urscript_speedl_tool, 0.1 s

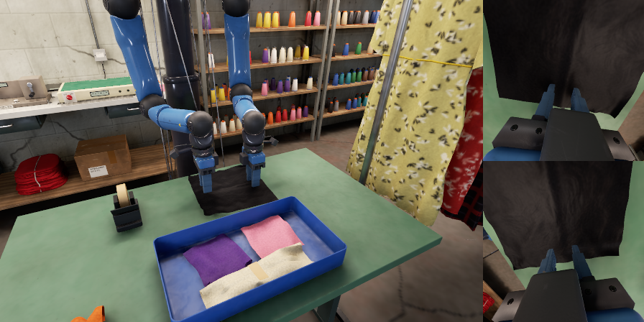R -126 513 748, 0 100 0, 37 0 -93, 34. L 37 535 813, 0 100 0, -37 0 93, 34. Base. Camera 548, 0 49 87, 100 1 0

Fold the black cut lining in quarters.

speedl(in_tool([0.000, 0.000, 0.000, 0.00, 0.00, 0.00]), a=5) # right
rq_move(163) # right
speedl(in_tool([0.000, 0.000, 0.000, 0.00, 0.00, 0.00]), a=5) # left
rq_move(162) # left
set_base([0.000, 0.000, 0.00])
